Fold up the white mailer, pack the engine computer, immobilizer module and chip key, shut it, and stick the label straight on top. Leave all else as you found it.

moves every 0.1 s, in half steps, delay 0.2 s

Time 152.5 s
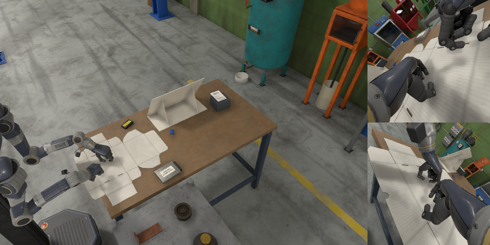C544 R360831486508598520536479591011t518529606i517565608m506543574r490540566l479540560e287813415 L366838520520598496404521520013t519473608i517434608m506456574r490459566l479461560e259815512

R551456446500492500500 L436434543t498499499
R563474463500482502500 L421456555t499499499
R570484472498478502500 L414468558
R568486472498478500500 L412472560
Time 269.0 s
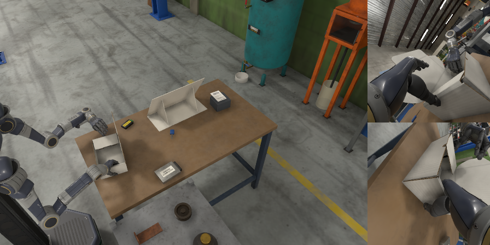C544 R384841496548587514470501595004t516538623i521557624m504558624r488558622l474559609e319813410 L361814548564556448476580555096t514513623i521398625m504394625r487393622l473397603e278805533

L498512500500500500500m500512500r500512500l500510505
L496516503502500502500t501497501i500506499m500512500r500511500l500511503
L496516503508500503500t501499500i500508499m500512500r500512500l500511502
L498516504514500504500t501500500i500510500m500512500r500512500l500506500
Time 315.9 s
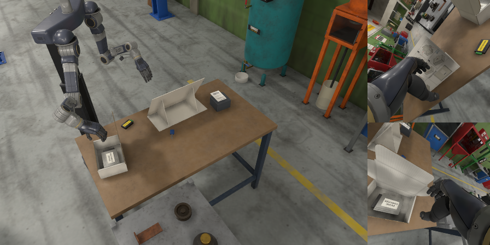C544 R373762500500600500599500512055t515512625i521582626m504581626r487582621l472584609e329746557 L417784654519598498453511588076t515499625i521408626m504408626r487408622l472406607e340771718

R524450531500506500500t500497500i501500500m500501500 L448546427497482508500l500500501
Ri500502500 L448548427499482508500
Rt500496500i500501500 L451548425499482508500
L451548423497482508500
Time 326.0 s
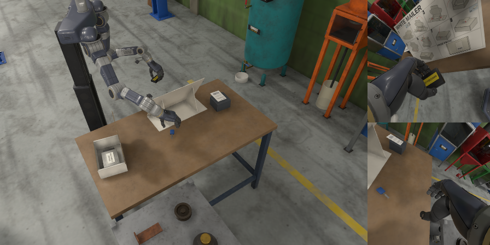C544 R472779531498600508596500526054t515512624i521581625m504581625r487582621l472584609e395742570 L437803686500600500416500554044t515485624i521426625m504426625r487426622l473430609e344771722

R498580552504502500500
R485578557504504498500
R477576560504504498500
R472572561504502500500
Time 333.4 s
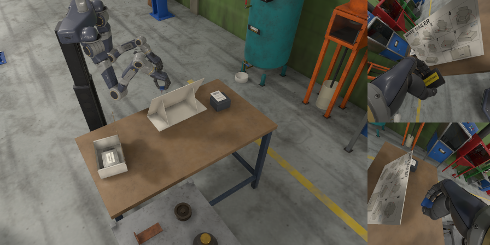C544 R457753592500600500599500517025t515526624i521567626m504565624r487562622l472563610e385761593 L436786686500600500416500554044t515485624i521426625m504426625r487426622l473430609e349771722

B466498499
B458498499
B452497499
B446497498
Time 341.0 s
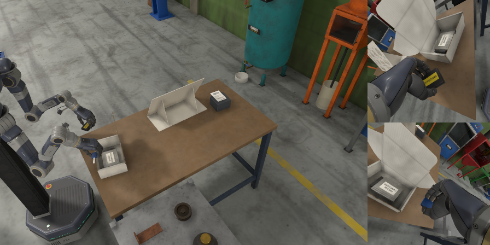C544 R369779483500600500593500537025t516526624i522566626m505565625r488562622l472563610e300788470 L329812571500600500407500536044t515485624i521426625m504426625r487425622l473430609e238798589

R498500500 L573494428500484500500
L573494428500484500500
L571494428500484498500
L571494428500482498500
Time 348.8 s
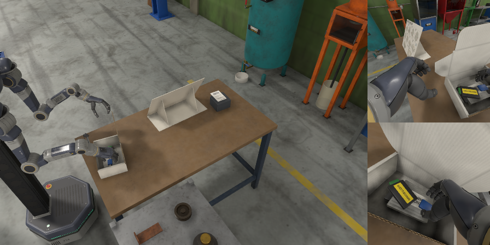C544 R372827515496599510594500533044t515518624i521577626m504576625r487576622l472579610e277797484 L355791578532585457408515463071t515496625i521409626m504410626r488410622l473410609e250796588

R497428494t500504500i500495500m500496500r500495500l500498500 L485470460523490477500
R515444463508500503500t500505500i500494500r500494500l500497500 L491476457523490477500i500499500l499495498
R533462427519500508500t500505500i500494500m500495501l500497500 L494478453523490475500
R541470412527500511500t500501499i500498499m501500500l500494500e553482464 L496482447525490475500
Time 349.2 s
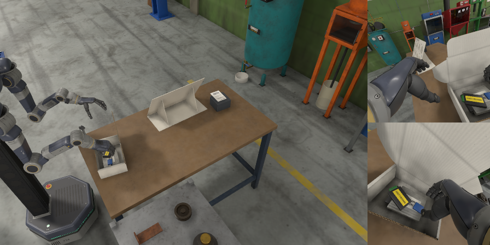C544 R373812512497599510595500533038t515520625i521573626m504573625r487572622l472578610e283796482 L353784570550583475416539461090t515506624i521401626m504401625r488400621l472403606e242797587

R541470410527500509500t500506499i500495499m500498500r500499500 L501484444525490477500
R539468410527500509500t500502500i500499500m500498500l500499500 L505484444523490477500
R539466412527500509500t500505500i500497500m500498500l500499500 L507484446523490475500
R539466414527500509500t501512498i500494499m500495499 L508486449523492475500
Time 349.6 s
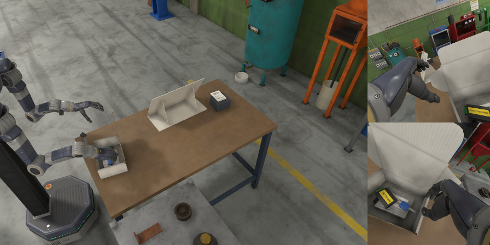C544 R381805493489595530594500533029t515525624i521568625m504571625r487570622l472572610e294792474 L354780559566575494428560464090t515506624i521401626m504401625r488400621l472400605e241797586

R542470419529500510500t499499500i500501500m500499500 L512488451523492475500
R555476432527500509500t499495501 L516488454525490475500
R563484449523500507500 L518488452525490475500
R539492475514502504500m500501500 L518490452523490475500
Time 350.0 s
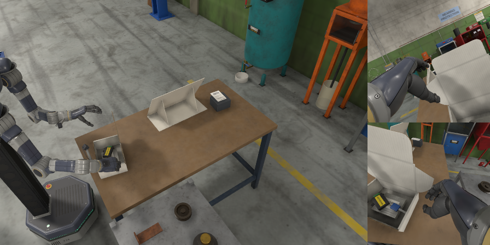C544 R391799476482585549594500533026t515527624i521567625m504568625r487570622l472572610e308781465 L357777548578561511444578472090t515506624i521401626m504401625r488400621l472400605e246796584

R511496495 L520490452523490475500
L518490454523490475500
L517490456521492476500
L511492473514494486500
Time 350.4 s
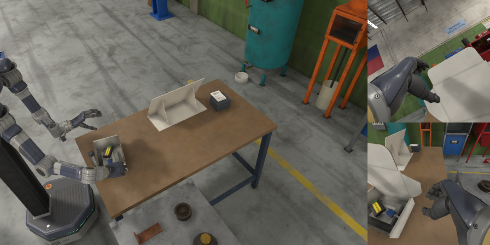C544 R397798473481582555594500533029t515525625i521569625m504569625r487570622l472572610e313776462 L362775538587541527462591484090t515506624i521401626m504401625r488400621l472400605e256794579

L503496490
hold
hold
hold
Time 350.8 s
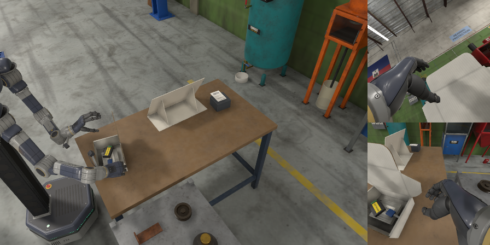C544 R397798473481582554595500533029t515525625i521569625m504569625r487570622l472572610e313777462 L364774534589534532468594489090t515506624i521401626m504401625r488400621l472400605e260792576

hold
L538492517
L576486534
L590492539
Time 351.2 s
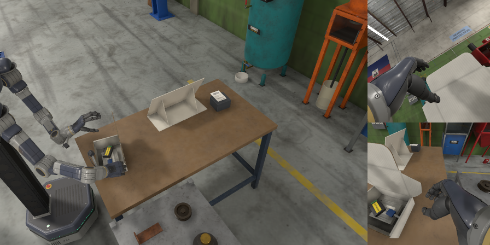C544 R397798473481582554595500533029t515525625i521569625m504569625r487570622l472572610e313777462 L367773535589534531468594489090t515506624i521401626m504401625r488400621l472400605e262791576

L581506532
L554516523
L521524511
L494524499
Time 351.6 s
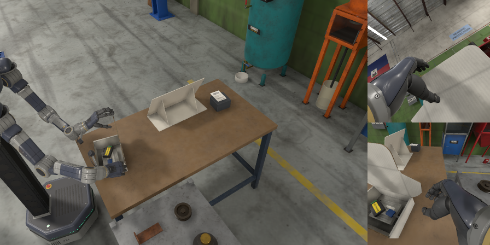C544 R397798473481582554595500533029t515525625i521569625m504569625r487570622l472572610e313777462 L385774542588534532468594489090t515506624i521401626m504401625r488400621l472400605e271787575

L477520493
L461516487
L452518484
L448530484i499504501
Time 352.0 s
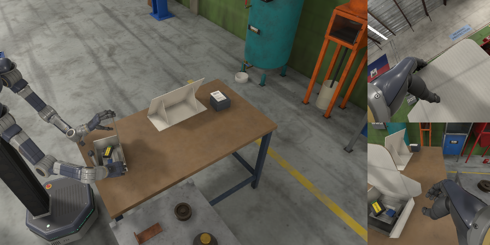C544 R397798473481582554595500533029t515525625i521569625m504569625r487570622l472572610e313777462 L381778540589534531468594488092t515506624i521397625m504401625r488400621l472400605e269788576

L448544484500498504500i499507501
L453556486497498512500i500510502r500503501
L463564489493500521500i500513503r500506502
L474572495490500531500i500516505r500509502l501503502
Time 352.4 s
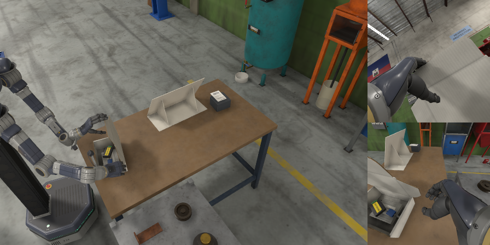C544 R396797473482582554595500533029t515525625i521569625m504569625r487570622l472572610e313776462 L369783536588534532468594488096t515506624i521391622m504398625r487394620l472398604e263791576

L484564498488500535500i500516504m501503500r500508502
L490554499488500533500i500511502m501503500r500505501
L496556502490500529500i500510502
L507552507491500525500m500503500l500499500
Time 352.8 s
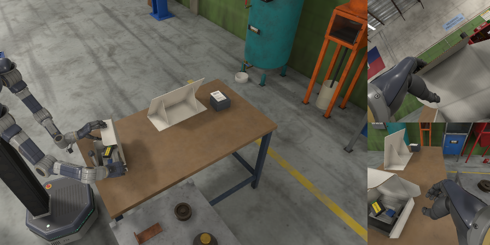C544 R397798473481582554594500533029t515525625i521569625m504569625r487570622l472572610e313777462 L365796534579555528449584481090t515506624i521401625m504400625r487402622l473401605e259792575

L519548510493500523500r500498499
L527540513i500505501m500504501r500496499
L525528513497500506500i500503501
L490506503i500501500
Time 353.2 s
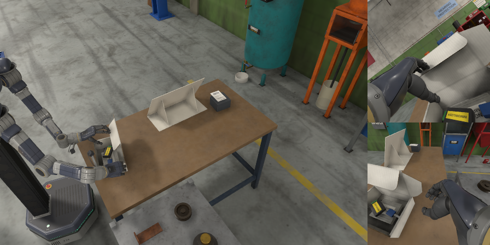C544 R397798473481582554595500533029t515525625i521569625m504569625r487570622l472572610e313777462 L369806536571566526438575478087t515506624i521406627m504402625r487402622l473402605e261791574

L455484492498500504500i500499500
L438470498491502507500i500496499m499500500
L438462511485502510500i500494499
L440460517480500512500i500495499m500498500
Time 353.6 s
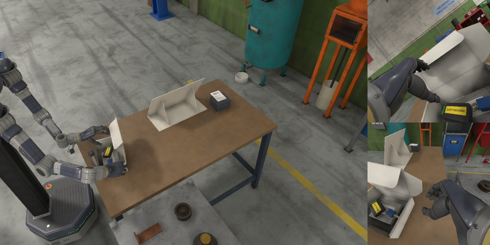C544 R397798473481582554595500533029t515525625i521569625m504569625r487570622l472572610e313777462 L362804535569569523436572476086t515506624i521406627m504403626r487400622l473402605e256793576

L445462523480500514500t500496500i500501499m500504500r500504500l499504502
L466476550478504515500t500488500i500510500m500512500r500512500l500511504
L488490581474508519500t500488500i500510500r500512500l500511503
R498498502 L499494595470510518500t500489500i500510500m500512500r500512500l500511501
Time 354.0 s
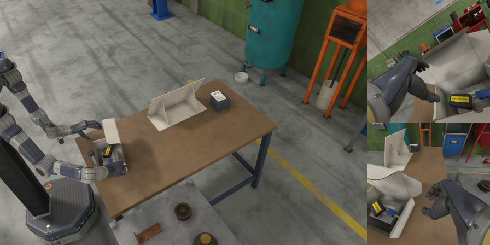C544 R397798473481582554595500533029t515525625i521569625m504569625r487570622l472572610e313777462 L351797541561578511428561466078t515501625i521407626m504407626r488406622l472407608e247796582

L500494597470512518500t500489500i500510500m500512500r500512500l500512500
L501496595470512518500t500490500i500510500m500512500r500512500l500512500
R500498502 L503496589470510518500t500490500i500511500m500511500r500512500l500505500
R513502508 L514498580469510520500t500490500m500506500r500505500l500505500
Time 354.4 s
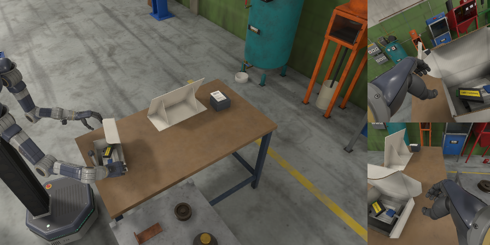C544 R397798473481582554595500533029t515525625i521569625m504569625r487570622l472572610e313777462 L351797561548587487417541461049t515486625i521420626m504423626r488422622l473423609e239797587

R528504516 L529502574469510520500t500496500i500507500m500504500r500505500
R536504519 L549506562470512518500t500496500r500502500
R536504520 L564510552470512518500t500497499i500504499m500502499
R534504520 L573510545472512519500t501489498i500506499m500503499
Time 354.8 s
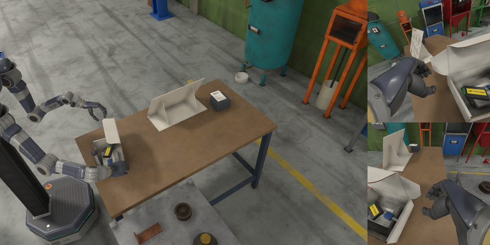C544 R402799475481582554594500533029t515525625i521569625m504569625r487570622l472572610e317773463 L358798576533587464410518461033t515478625i521430626m504430626r488430622l473428609e248796587

R530502518 L572508539472510519500t500499500i500500499m501500500
R517500510 L543504523482506512500i500498500m500499500
R503498504 L511500507
hold
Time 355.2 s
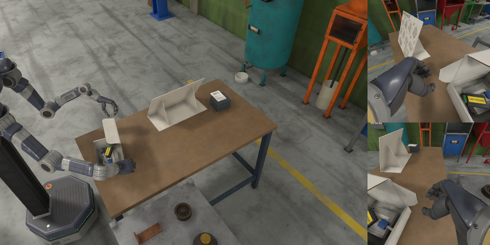C544 R409800479481582554594500533029t515525625i521569625m504569625r487570622l472572610e322769464 L372800584519582446406500467027t515474624i521432625m504431625r488430622l473428609e266790590

L494498497
hold
hold
hold
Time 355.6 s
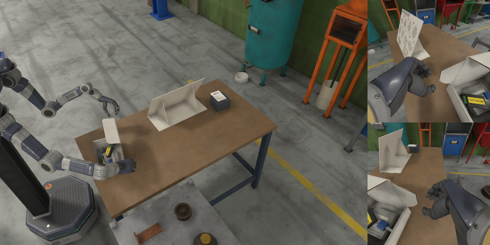C544 R409800479481582554595500533029t515525625i521569625m504569625r487570622l472572610e322769464 L371799583519582446406500467030t515475624i521431625m504431625r488430622l473428609e266790590

R498498504 L500500500
hold
hold
hold
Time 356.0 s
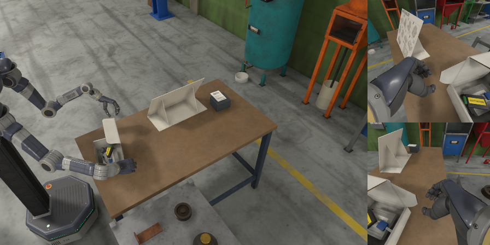C544 R409800479481582554595500533029t515525625i521569625m504569625r487570622l472572610e322769464 L372800583519582446406500466030t515475624i521431625m504431625r488430622l473428609e266790590

R490490529t501504499i500499500m500499500r500497500l500497500 L511492477t500497499r500503500l500503500
R483484554t501511497i500495499m500497499r500494500l500494500 L526486453t501490498i500504500m500502500r500506500l500505500
R479486560500498500500t500505500i500496500m500495500r500494500 L525486445t500495500m500504500l500505500
R478490550i500496500r500495500l500495500 L514490451i500504500m500504500r500505500l500505500
R484494528t500499502i500497501m500496501 L504496470t499500501i500504500m500504500
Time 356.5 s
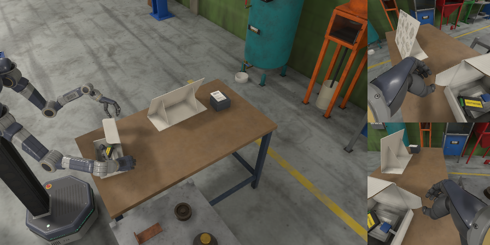C544 R407798486481582554594500533020t516531623i521566625m504567625r487566622l472567610e319774468 L376798576519582446406500467022t515470623i521433625m504432625r488434622l473432609e270788588

Rt500502500i500499500m500499500 Lt500498500i500504500m500504500r500502500
R498498502t501514496i500493498m500495499 Lt501492498i500504499m500502500
R498498502t500503499i500498499m500498499r500496500l500496500 L498498502t500498500i500502500m500502500r500503500l500503500
Rt501508498i500495499m500497499r500495500l500495500 Lt500498501i500503501m500504501r500505500l500505500
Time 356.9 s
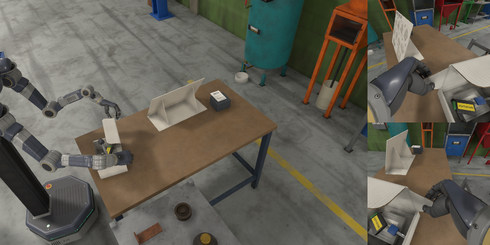C544 R405797491481582554594500533016t515532624i521563625m504563625r487562622l472564610e318775469 L377797571519582446406500466015t515468624i521438625m504437625r488438622l473436609e270788587

Rt502514495i500492498m500496499 Lt499499501m500504500r500505500
Rt502521491i499488496m500494498 Lt500497500i500505500m500505500r500505500l500505500
Lt500495500i500507500m500506500r500505500l500505500
Rt502516492i499488495m501495498r500498500l500498500 Li500506500r500505500l500505500
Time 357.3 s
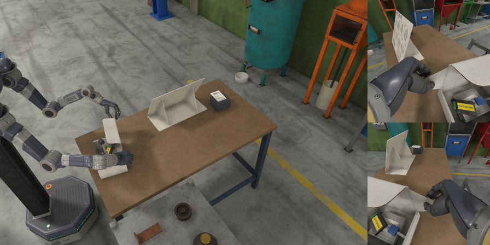C544 R405797491481582554594500533000t516543621i521557624m504558624r487557622l472559610e318775469 L377797571519582446406500466008t515465624i521441626m504441625r488443622l473441609e270788587

Rt502516493 Lt500496500i500506499m500506500r500504500l500504500
Ri500487495m500494498r500497499l500498500 Lt500496498m500502499r500506500l500506500
Rt502517492r501495498 Lt501485494i499509496m500503498
Rl500499500 Lt503475489i499514494m501505497r501504498
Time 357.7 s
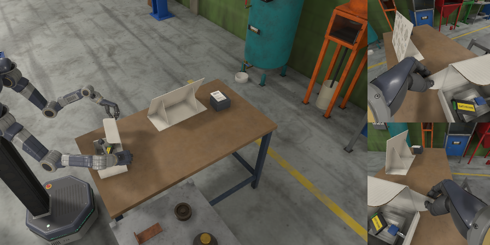C544 R405797491481582554594500533000t516544621i520556624m505557624r487556622l472557610e318775469 L377797571519582446406500466000t515462625i521447626m504447626r487448622l473447609e270788587

R496498500500502500500t502518492i499487495r500497499l500499500 L496500500498498500500t503472487i499515494m501506497r501505498
R488498499500516500500 L488500497498484500500t503472487i499515493r501505498
R480500498498530500500 L481500492500470500500i497516493m500506497r501504498
R472504497500536500500 L475502487500464500500r501505498
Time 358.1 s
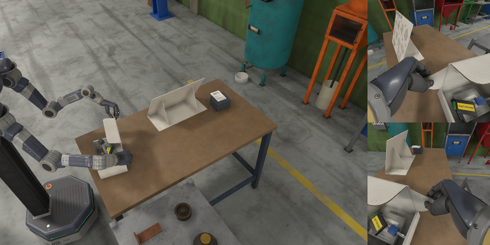C544 R405797491482582555595500531000t516544622i520556624m504557624r487554621l472556610e316777470 L377798571520582446407500464000t516460624i523448626m504448625r487450622l473451609e269789587

R472508499500536502500t502519491i500486495m501494498l500499500e446542514 L476506485500464500500
R471510503500536502500 L478512483500464500500
R469514506500536502500 L480514479500462502500
R468518512500536502500 L481518475500462502500
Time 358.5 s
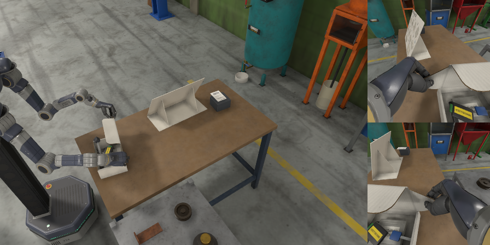C544 R401797490498582557600499505000t516544622i521555624m504557625r487554621l472555610e304787473 L373797569534582454419501442000t515460624i517448625m504448625r487450623l473451609e263792583

R468520516500536504500 L484520470498462502500
R469520522502536504500 L488520466498464504500
R473522527502534504500 L492520467500464504500
R476522529500530504500 L496520467500466502500
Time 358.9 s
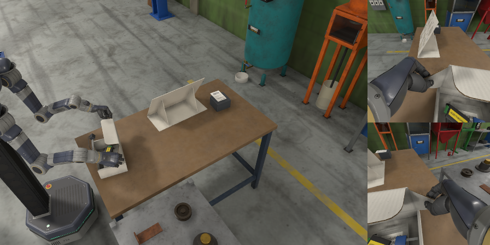C544 R395798490515582555597498476000t516544622i521556625m504557625r487554621l472555610e292793479 L369798565546581465438501421000t515460624i517448625m504448625r487451622l473451609e261792579

R480520530500524504500 L500520470500472502500
R487518525502514504500i499485494r501498499 L502518482500484504500t501473487i503517492m500504498
Lt501479491i503514494m500503499r500502499
Lt500493498i501505499m500501500r500499500
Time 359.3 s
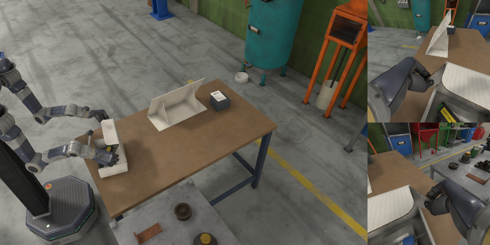C544 R391799493528581551589498455000t517543622i521556625m504555624r487552621l472555610e284796483 L368799560553581476458501409000t516460624i517447626m504449624r488454621l473451609e263791574

Lt499501500i498500500m500499500r500498500l500499500
Lt499502500i498499500m500498500r500496501l500497500
Lt499503500i498497500m500496500r500496501l500496500
Lt500504500i499496500m500495500r500495500l500495500
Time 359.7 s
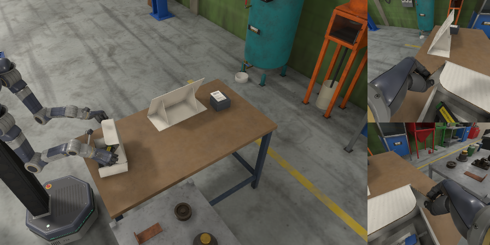C544 R391799493528581551589498454000t517543622i520556625m504555624r488551620l472555610e284796483 L368800560552582477459500409000t516461624i517445626m504448625r488453621l473450609e263791574

Lt499508500i500487500m500489500r500485500l499486500
L500500500i503489498r500486500l500490500
Li504495499r500488500l500493500
Li503501499r500493500l500496500
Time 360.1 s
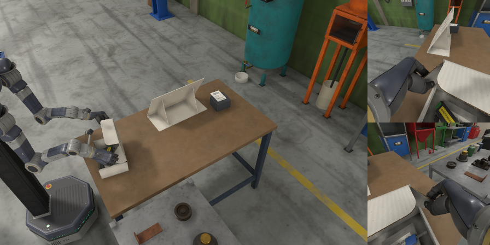C544 R391799493528581551589498454000t517543622i520556625m504555624r488551620l472555610e284796483 L368801559552582476458500409015t515468624i516436626m503438625r488441622l473439609e263791574

L496500500498502498500t500505500i502499500m501496500r500495500l500492500
L473496493498516498500t500508500i501495500m501492500r500495500l500491500
Rt500519491i499485493m500496498 L451494486500528500500i502495500m501492500
L462494483500530500500m500496500
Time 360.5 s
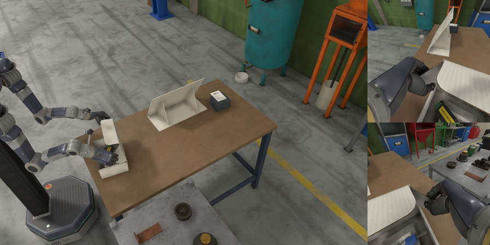C544 R391799494528581551589499454000t517543622i521556625m504556624r488551620l472555610e284796483 L367801559552582475457500410026t515472624i520432625m504432625r488431622l473431609e261792575

L482496484500526500500m500501500
L494498483500524500500
L498498480500524500500i500505499
L502498480500524500500
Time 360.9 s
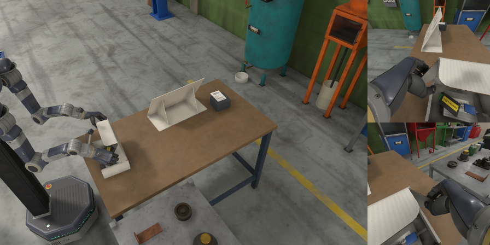C544 R391800495527581551589499455000t515543622i519555624m504556625r488553621l472555610e284796483 L360800556545582465439500421037t515478624i521424626m504427625r488428622l473427609e255794579

L504498480500524498500i501506499
L506498481498524498500i501507500
L507500479498526500500t500492499i501505500m500501500r500503500l500503500
L511498479500526500500t500481496i501510498m500504499
